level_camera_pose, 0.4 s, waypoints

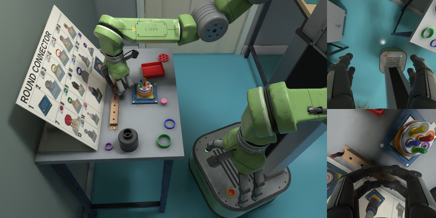R -135 716 606, 0 100 0, 66 0 -75, 0, tips 18 -7 130, 18 5 130, -18 10 130, -18 -9 130. L 185 573 235, 0 100 0, -40 0 92, 126, tips 18 74 147, 18 -74 147, -18 -74 147, -18 74 147. Base. Camera 749, 3 81 58, 100 -4 0
R466679402500600500566500425000t500500500i500500500m500500500r500500500 L546643309500600500460500592126t500500500i500500500m500500500r500500500 B500500500

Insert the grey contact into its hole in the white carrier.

R474667403500600500565500424000t500502499i500497498m500496498r500504498
